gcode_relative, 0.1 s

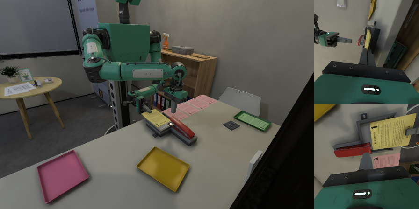R 697 -96 980, 0 -1 -100, -100 0 0, 0. L 535 -129 899, 100 0 -7, -7 0 -100, 3. Base. Camera 1115 -570 1361, -66 57 -49, 64 77 4

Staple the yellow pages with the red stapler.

T1 G91 G1 X0.2 Y0.0 Z0.9 A0.0 B0.0 C0.0 S0.4
T2 G91 G1 X-12.6 Y0.1 Z15.6 A0.0 B-1.2 C-0.1 S0.0
